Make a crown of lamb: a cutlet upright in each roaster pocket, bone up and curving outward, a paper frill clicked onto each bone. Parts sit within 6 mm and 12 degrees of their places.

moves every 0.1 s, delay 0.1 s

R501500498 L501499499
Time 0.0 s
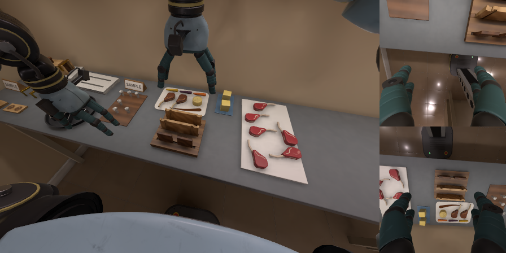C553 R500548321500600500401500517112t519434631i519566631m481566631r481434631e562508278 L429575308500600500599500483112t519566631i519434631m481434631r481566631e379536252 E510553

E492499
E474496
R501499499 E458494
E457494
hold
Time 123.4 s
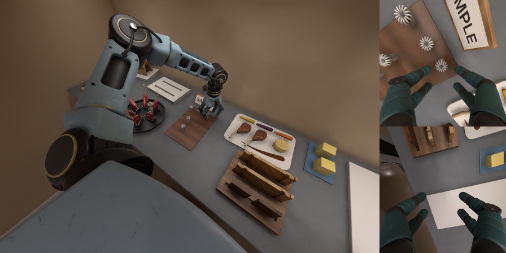C552 R612578245500600500575500566059t519462631i519538631m481537631r481463631e613541171 L526621365501600500592499540043t519529631i519471631m481470631r481530631e462531338 E541552

L482500503500496500500 B500500486
L486500502 B500500490
hold
hold
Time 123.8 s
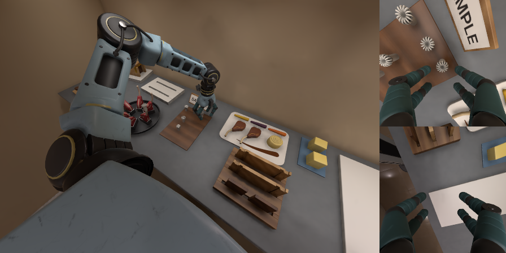C552 R612578245500600500575500566059t519462631i519538631m481537631r481463631e613541171 L520621366501600500590499544043t519529631i519471631m481470631r481530631e457531338 E541552

hold
hold
hold
L499506500t500495500i500505500m500505500r500495500
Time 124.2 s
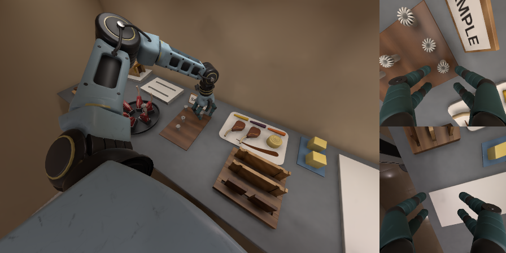C552 R612578245500600500575500566059t519462631i519538631m481537631r481463631e613541171 L519621366501600500589499545043t519529631i519471631m481470631r481530631e456531338 E541552

L498513502
L498517502t500495500i500505500m500505500r500495500
L498514501t500495500i500505500m500505500r500495500
L499509500t500495500i500505500m500505500r500495500
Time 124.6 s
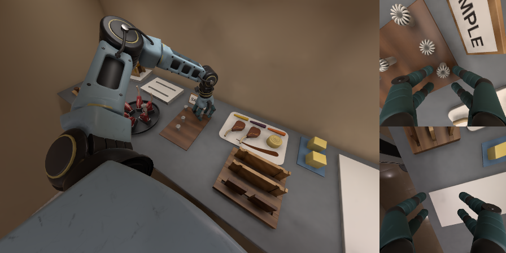C552 R612578245500600500575500566059t519462631i519538631m481537631r481463631e613541171 L519625367500600500590500545032t519524631i519476631m481475631r481525631e458532339 E541552

L499503499500500500500t500495500i500505500m500505500r500495500
Lt500495500i500505500m500505500r500495500
Lt500495500i500505500m500505500r500495500
Lt500495500i500505500m500505500r500495500
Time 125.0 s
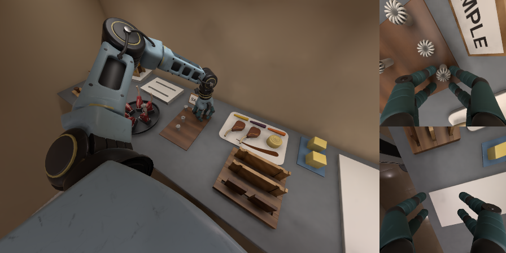C552 R612578245500600500575500566059t519462631i519538631m481537631r481463631e613541171 L519627367500600500589500545020t519518631i519481631m481481631r481519631e458533339 E541552

Lt500495500i500505500m500505500r500495500
Lt500495500i500505500m500505500r500495500
Lt499500500i500501500m500505500r500495500
Lt500501500m500505500r500495500
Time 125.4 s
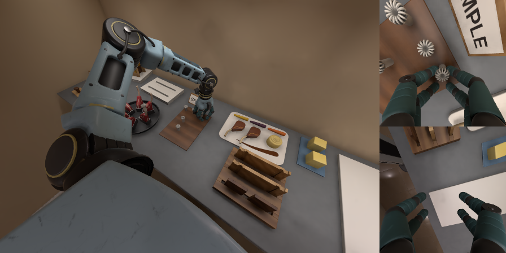C552 R612578245500600500575500566059t519462631i519538631m481537631r481463631e613541171 L519626367500600500590500545012t519513631i519485632m481487631r481513631e458533339 E541552

Lm500505500r500495500
Lm500505500r500495500
Lm500505500r500495500
L499496500t500497499i500504499m500502499r500497499
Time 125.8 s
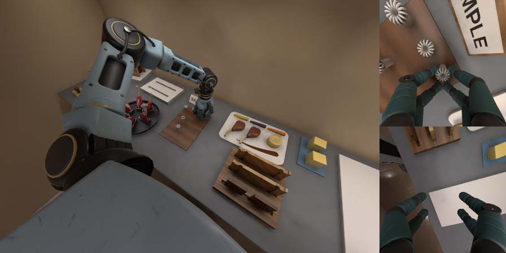C552 R612578245500600500575500566059t519462631i519538631m481537631r481463631e613541171 L519626367500600500590500545013t519514631i519485631m481492631r481508631e458533339 E541552

L499488500t500494498i500508497m500506497r500494497
L499473499t500496499i500506498m500503498r500496498
L499454499i500506498m500504498r500496498
L492436500500501500500t500497499
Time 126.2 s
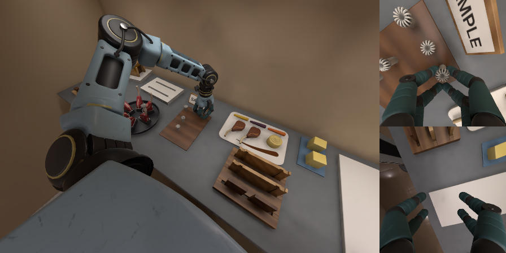C552 R612578245500600500575500566059t519462631i519538631m481537631r481463631e613541171 L519621367500600500590500545011t519513631i519486631m481493631r481506631e457532338 E541552

L481424501500502500500t500496499i500506498e469478488
L463423504500504501500i500507498m500505498r500495498e456484485
L444429506500506501500t500495498i500508497m500506497r500494497e444495483
L429444509500507501500t500494498i500509497m500507497r500493497
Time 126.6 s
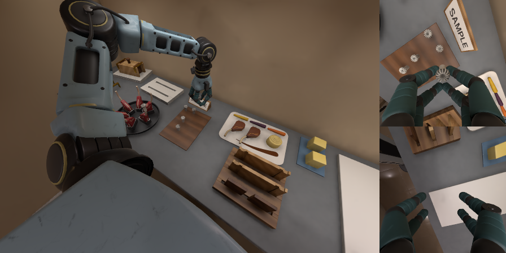C552 R612578245500600500575500566059t519462631i519538631m481537631r481463631e612541171 L512597368501600501591499542010t519513631i519487631m481493631r481506631e447524335 E541552

L420463510499509501500i500510496m500508496r500492496
L416480510499509501500i500511496
L415492509499510501500
L416497509500510501500
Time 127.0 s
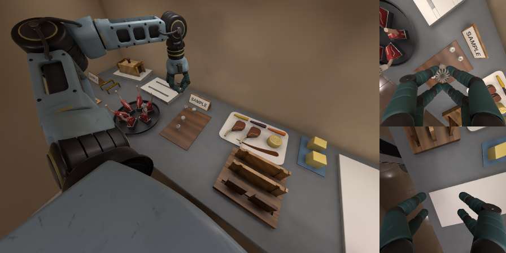C552 R612578246500600500575500566059t519462631i519538631m481537631r481463631e613541171 L486584372502600501594498533009t519513631i519487631m481494630r481506630e425530328 E541552

L417500509500510502500e469581484
L419501509500509502500e482570485
L421502508499508503500e484542481
L421501507499508503500e482517478
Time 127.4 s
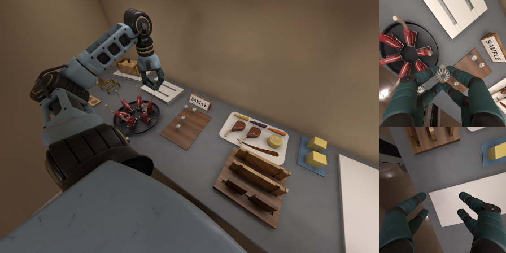C552 R613578246500600500575500566059t519462631i519538631m481537631r481463631e613541171 L459584375503600501597497522009t519513631i519487631m481494630r481506630e413556322 E541552

L419499507500508503500e480500477
L417498508500509502500e482497478
L416498509500509502500e486494483
L420498509500509502500e491494489
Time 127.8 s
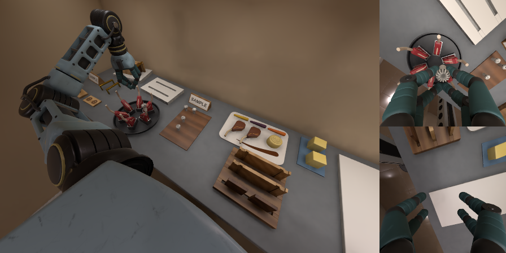C552 R613578246500600500575500566059t519462631i519538631m481537631r481463631e613541171 L432584378502600500599498513009t519513631i519487631m481494630r481506630e406561314 E541552

L430500508501508502500
L445501505501506502500
L465506501
L482509497
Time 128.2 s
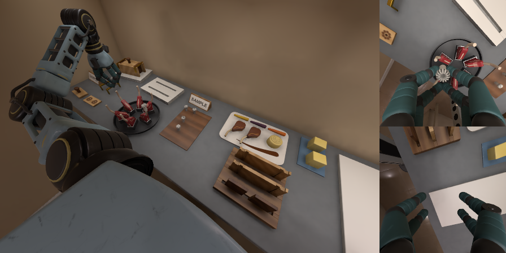C552 R613578246500600500575500566059t519462631i519538631m481537631r481463631e613541171 L410584381501600500600499504009t519513631i519487631m481494630r481506630e404560311 E541552

L493510496500501501500
L498508496
hold
hold
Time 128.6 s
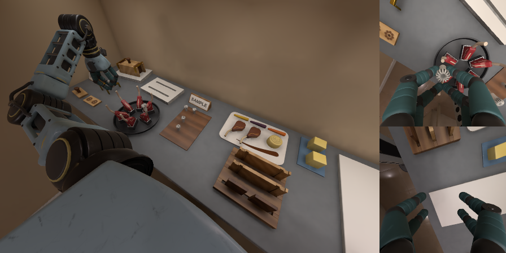C552 R613578246500600500575500566059t519462631i519538631m481537631r481463631e613541171 L407588380501600500600499503009t519513631i519487631m481494630r481506630e403561309 E541552

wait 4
L501499498
hold
hold
hold
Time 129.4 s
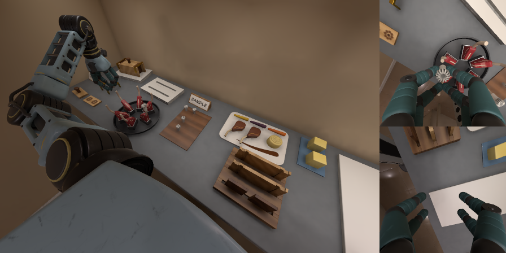C552 R613578246500600500575500566059t519462631i519538631m481537631r481463631e613541171 L408588380500600500600500503009t519513631i519487631m481494630r481506630e403561309 E541552

L499504502
L499509504
L500513504
L500514502
L500512500t500493497i500509496
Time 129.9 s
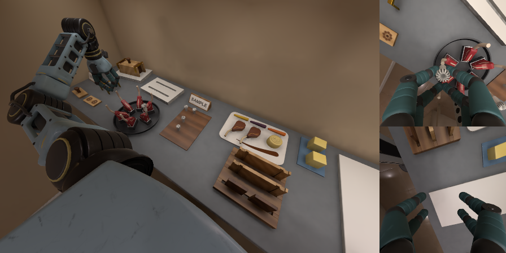C552 R613578246500600500575500566059t519462631i519538631m481537631r481463631e613541171 L407591381500600500600500503009t519513631i519487631m481494630r481506630e403561309 E541552

L500509499
L500507498
L500505498
L500504499
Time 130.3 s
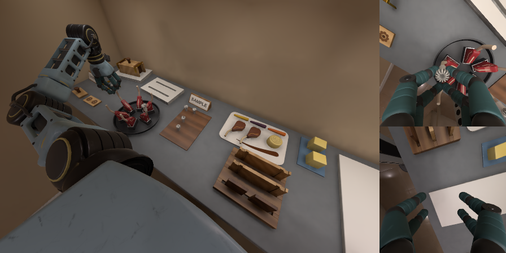C552 R613578246500600500575500566059t519462631i519538631m481537631r481463631e613541171 L407594381500600500600500503009t519512631i519487631m481494630r481506630e403562308 E541552

L500503499
L500502499
hold
hold
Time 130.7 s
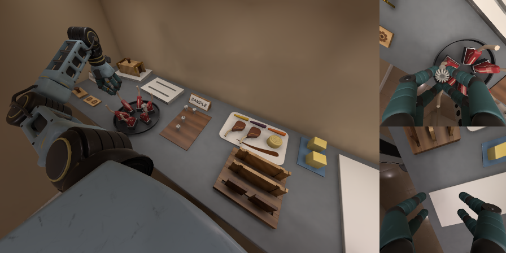C552 R613578246500600500575500566059t519462631i519538631m481537631r481463631e613541171 L407596381500600500600500503009t519512631i519486631m481494630r481506630e403563308 E541552

hold
L500502498t500492497i500515494m500512494r500488494
L500506498
L500509499m500513494
L500509499i500515494r500488494e501507499
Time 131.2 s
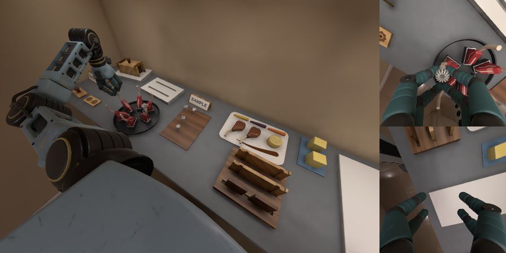C552 R613578246500600500575500566059t519462631i519538631m481537631r481463631e613541171 L407597381500600500600500503009t519512631i519487631m481494630r481505630e403563308 E541552

L500509499
L500507498
L500505498
L500503499
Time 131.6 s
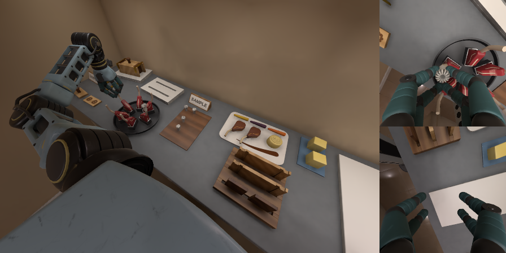C552 R613578246500600500575500566059t519462631i519538631m481537631r481463631e613541171 L407600381500600500600500503008t519512631i519487631m481494630r481506630e403565308 E541552

L500499499
L499496499
L499492499
L499489499
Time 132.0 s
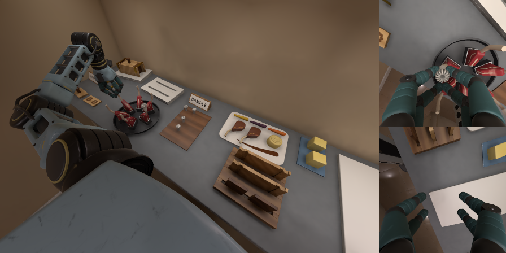C552 R613578246500600500575500566059t519462631i519538631m481537631r481463631e613541171 L407600381500600500600500503008t519512631i519487631m481494630r481506630e403565307 E541552

L500489499
hold
hold
hold
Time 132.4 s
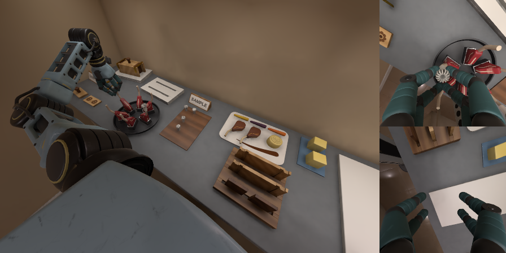C552 R613578246500600500575500566059t519462631i519538631m481537631r481463631e613541171 L407597381500600500600500503008t519512631i519487631m481494630r481506630e403564308 E541552

hold
L500504498
L500509498
L500509498
hold
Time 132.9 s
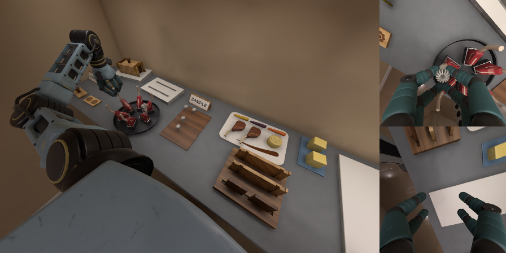C552 R613578246500600500575500566059t519462631i519538631m481537631r481463631e613541171 L407599381500600500600500503008t519512631i519487631m481494630r481506630e403564308 E541552

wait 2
Lt500493498i500511496m500509496r500490496
Lt500498500i500504499m500503499r500497499
Lt500501500i500499500m500499500r500501500
Lt500503500i500497500m500497500r500503500
Lt500505500i500495500m500495500r500505500
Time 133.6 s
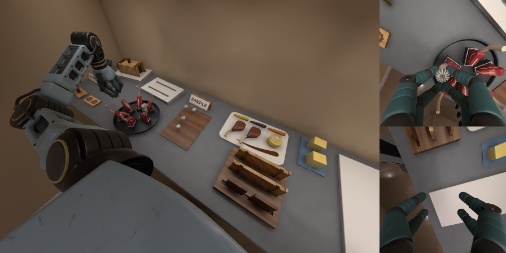C552 R613578246500600500575500566059t519462631i519538631m481537631r481463631e613541171 L407599381500600500600500503012t519513631i519485631m481493631r481507631e403565308 E541552

Lt500518499i500483499m500481500r500520500
Lt500514500i500485500m500480501r500520501
Li500490500m500484500r500516500
Li500497500
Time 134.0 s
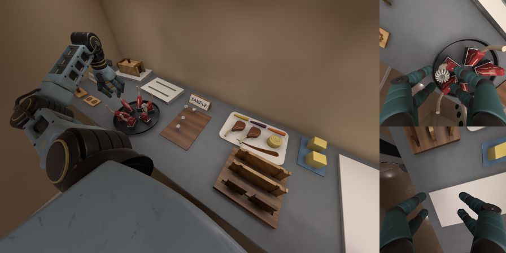C552 R613578246500600500575500566059t519462631i519538631m481537631r481463631e613541171 L407600381500600500600500503040t519528631i519472631m481476631r481524632e403565308 E541552

hold
L500498499
L500490499m500499500r500501500
L500480499
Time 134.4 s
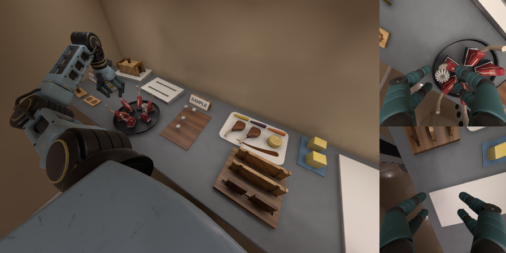C552 R613578246500600500575500566059t519462631i519538631m481537631r481463631e613541171 L407599381500600500600500503042t519529631i519470631m481471631r481529631e403565308 E541552

L502469498500501500500
L506464498500504500500
L520470499500513500500
L537482500500524500500
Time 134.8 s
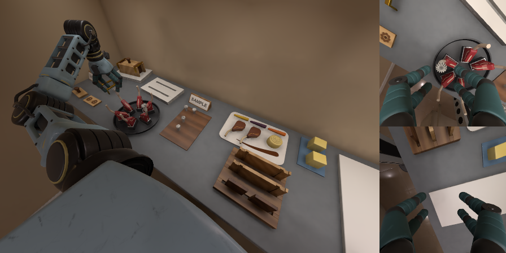C552 R613578246500600500575500566059t519462631i519538631m481537631r481463631e613541171 L408590381501600500600499501042t519529631i519470631m481471631r481529631e404563309 E541552

L560492501500538500500
L576497501500549500500
L587499501500556500500
L591500501500558499500
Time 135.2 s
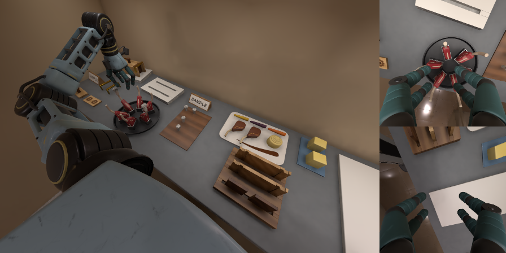C552 R613578246500600500575500566059t519462631i519538631m481537631r481463631e613541171 L428587382500600500591500458042t519529631i519470631m481471631r481529631e406560313 E541552

L593500500500559499500
L593500500500559499500
L592501500500559499500
L591505501500559498500e544459530
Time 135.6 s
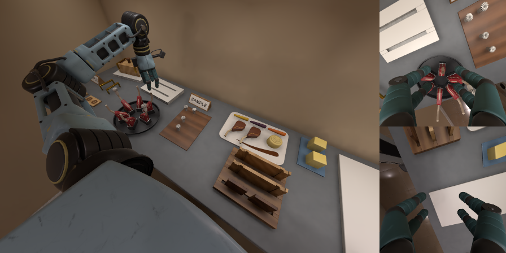C552 R613578246500600500575500566059t519462631i519538631m481537631r481463631e613541171 L459587383499600500544501410042t519529631i519470631m481471631r481529631e413551322 E541552

L584520501500554498500e547460526
L573537501500547498500e548466522
L551556500500533498500e539481516
L530567500500521498500e531491512
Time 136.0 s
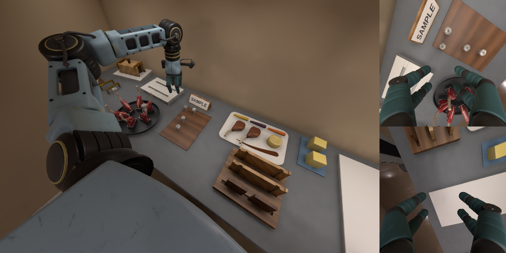C552 R612578246500600500575500566059t519462631i519538631m481537631r481463631e613541171 L486594384499600500485499401042t519529631i519470631m481471631r481529631e428538332 E541552

L513560499e520498508
L503545499e513499505
L500525499501501499500e506502503
Le503500501
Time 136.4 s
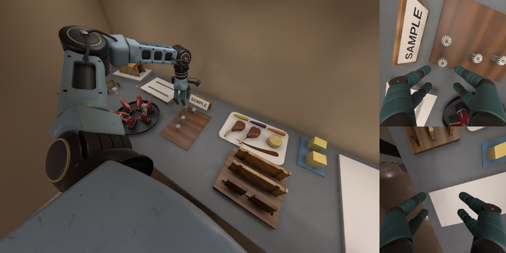C552 R612578245500600500575500566059t519462631i519538631m481537631r481463631e613541171 L492613384500600499472499404042t519529631i519470631m481471631r481529631e437535335 E541552

hold
L499500499
hold
hold
hold
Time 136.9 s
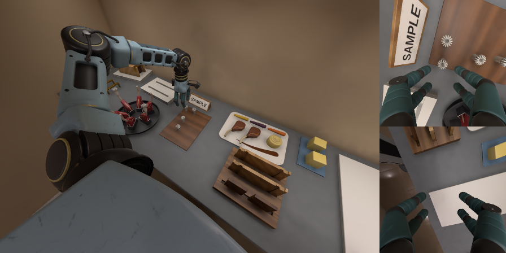C552 R612578246500600500575500566059t519462631i519538631m481537631r481463631e613541171 L491615384500600500472500404042t519529631i519470631m481471631r481529631e437536335 E541552

L498506500t500495500i500505500m500505500r500495500
L497513500
L497523500t500495500i500505500r500495500e508502503
L497527500t500495500i500506500m500505500r500495500e511502504
L498525500t500495500i500506500m500505500r500495500e512501504
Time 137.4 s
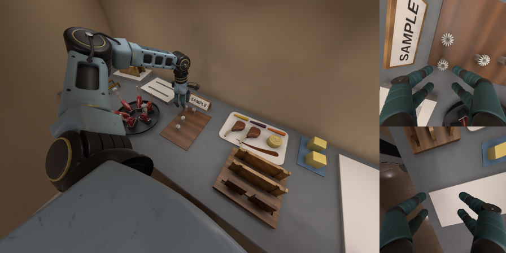C552 R612578246500600500575500566059t519462631i519538631m481537631r481463631e613541171 L491619384500600500472500404033t519524631i519475631m481475631r481525631e438536336 E541552

L499520499t500495500i500506500r500495500e510500503
Lt500495500i500506500m500505500r500495500
Lt500495500i500506500m500504500r500495500
L499501499t500495500i500506500m500504500r500495500
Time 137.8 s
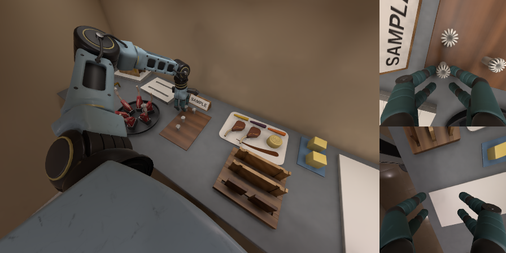C552 R612578245500600500575500566059t519462631i519538631m481537631r481463631e613541171 L491626384500600500472500404020t519518631i519481631m481480631r481519631e441536337 E541552

Lt500495500i500506500m500504500r500495500
Lt500495500i500506500m500504500r500495500
Lt499500500i500501500m500504500r500495500
Lt500501499i500500499m500504500r500495500
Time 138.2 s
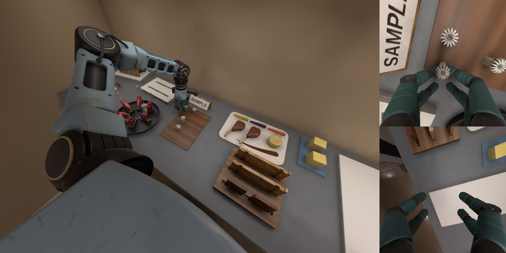C552 R612578246500600500575500566059t519462631i519538631m481537631r481463631e613541171 L491627384500600500472500404011t519513632i519486632m481485631r481514631e441536337 E541552

Lm500504500r500495500
Lm500504500r500495500
Lm500504500r500495500
Lt500501500m500504500
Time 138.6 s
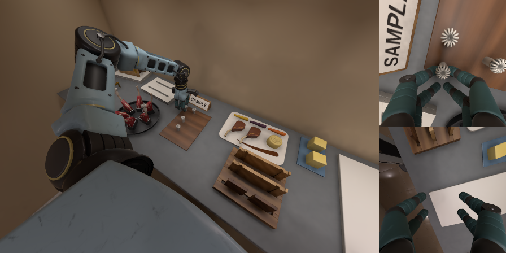C552 R612578246500600500575500566059t519462631i519538631m481537631r481463631e613541171 L491627384500600500472500404013t519515631i519486631m481489631r481508631e441536337 E541552

L500497499m500504500
L500491499t500499500i500503499m500502499r500497499
L500480499t500495499i500508497m500507497r500492496
L499461499t500493498i500511496m500509496r500489495
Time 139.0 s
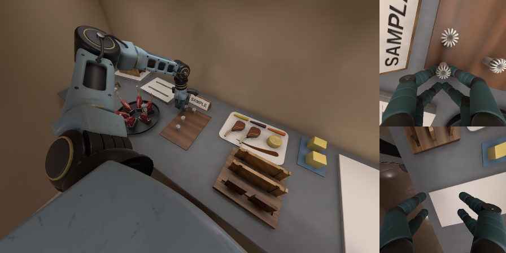C552 R612578245500600500575500566059t519462631i519538631m481537631r481463631e613541171 L491626384500600500472500404013t519515631i519486631m481492631r481506632e441536337 E541552

L498443499500498500500t500496499i500506498m500506497r500493497
L494427500500490500500t500496499i500506498m500506497r500493497
L489420501500479500500t500495498i500507497m500507496r500492496
L482424503500465500500i500508497m500508496r500491496
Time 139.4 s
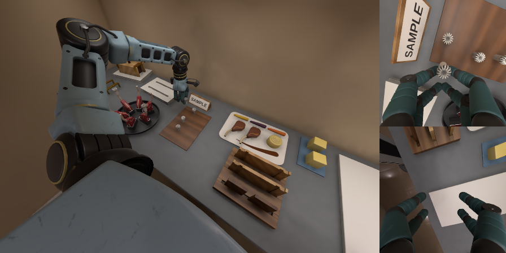C552 R612578245500600500575500566059t519462631i519538631m481537631r481463631e613541171 L490610385500600500475500403009t519514631i519488630m481492631r481504631e437531334 E541552

L476436504499453500500t500494498i500509497m500509496
L472456506499444500500e488493491
L470474507499440501500
L469489507499438501500
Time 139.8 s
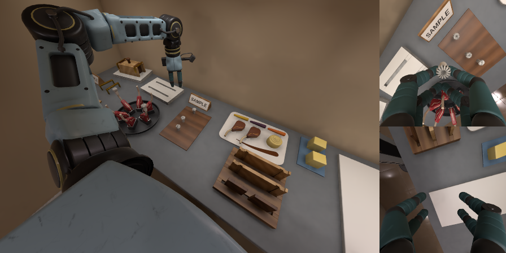C552 R612578246500600500575500566059t519462631i519538631m481537631r481463631e613541171 L483587386501600500521500402009t519513630i519488631m481492630r481504631e431526329 E541552

L469495507500438501500
L469498506500438500500
L470498506500439500500
L470499506500439500500
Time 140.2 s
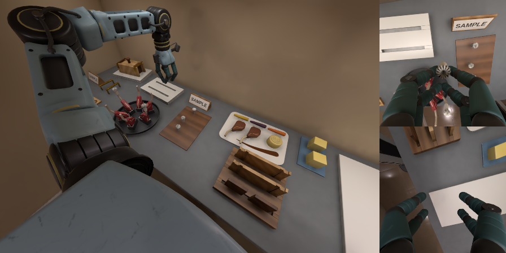C552 R612578246500600500575500566059t519462631i519538631m481537631r481463631e613541171 L473585389500600500581500441009t519513631i519488631m481492630r481504631e427526327 E541552

L470499507500439501500
L470499507500438501500
L470498507500438501500
L470498506500438500500e493503497
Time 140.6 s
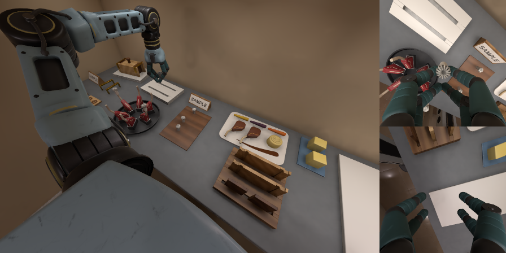C552 R613578246500600500575500566059t519462631i519538631m481537631r481463631e613541171 L463584392501600500600499508009t519513631i519488631m481492630r481504631e424527325 E541552

L469498506500439500500
L469499506500439500500
L469499506499439501500
L470499506499438501500
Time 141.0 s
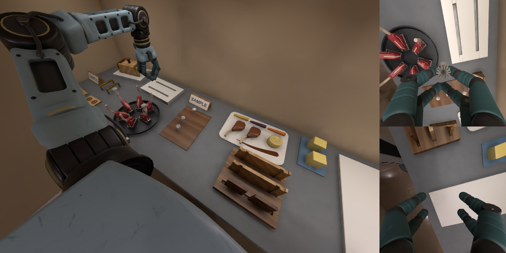C552 R613578246500600500575500566059t519462631i519538631m481537631r481463631e613541171 L453584394501600500569499572009t519513631i519488631m481492630r481504631e421528324 E541552

L471498506500438501500
L471498506500439501500
L471498506500441501500
L474499505500448500500
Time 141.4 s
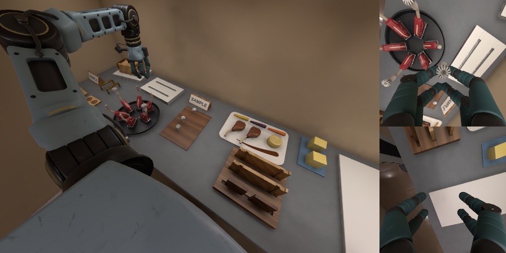C552 R613578246500600500575500566059t519462631i519538631m481537631r481463631e613541171 L443584397501600500505500600009t519513631i519488631m481492630r481504631e421527323 E541552

L479500504500457500500
L487504503500471500500
L494508502500483501500
L500510501
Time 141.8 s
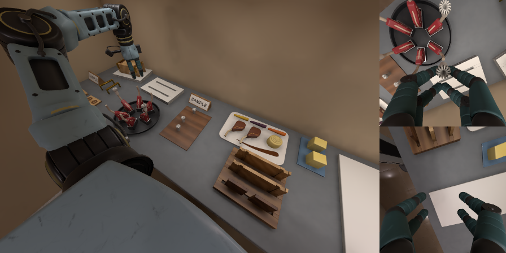C552 R613578246500600500575500566059t519462631i519538631m481537631r481463631e613541171 L436584399501600500453501588009t519513631i519488631m481492630r481504631e422526323 E541552

L502509500
hold
hold
hold
